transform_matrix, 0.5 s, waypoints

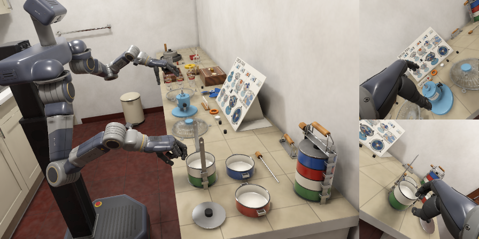R 479 -406 933, 39 1 -92, 92 6 39, 31, tips 15 24 125, 24 69 125, 6 69 125, -10 40 66, -21 39 60. L 512 219 1031, 33 -7 -94, -92 19 -34, 96, tips 15 12 123, 23 -106 124, 6 -106 125, -10 -40 66, -21 -39 60. Base. Camera 464 -1154 1471, 5 89 -46, 99 -12 -12
right matrix: -0.063 0.917 0.393 0.479 0.998 0.064 0.009 -0.406 -0.017 0.393 -0.919 0.933; gripper: 0.031; thumb: 0.015 0.024 0.125; index: 0.024 0.069 0.125; middle: 0.006 0.069 0.125; ring: -0.010 0.040 0.066; little: -0.021 0.039 0.060
left matrix: -0.204 -0.920 0.335 0.512 -0.979 0.192 -0.069 0.219 -0.001 -0.342 -0.940 1.031; gripper: 0.096; thumb: 0.015 0.012 0.123; index: 0.023 -0.106 0.124; middle: 0.006 -0.106 0.125; ring: -0.010 -0.040 0.066; little: -0.021 -0.039 0.060
base: 0.000 0.000 0.000

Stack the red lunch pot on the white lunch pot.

right matrix: -0.002 0.947 0.321 0.502 1.000 0.002 0.000 -0.491 -0.001 0.321 -0.947 0.915; gripper: 0.030
left matrix: -0.204 -0.920 0.335 0.512 -0.979 0.192 -0.068 0.219 -0.001 -0.342 -0.940 1.032; middle: 0.005 -0.106 0.125; little: -0.021 -0.039 0.061
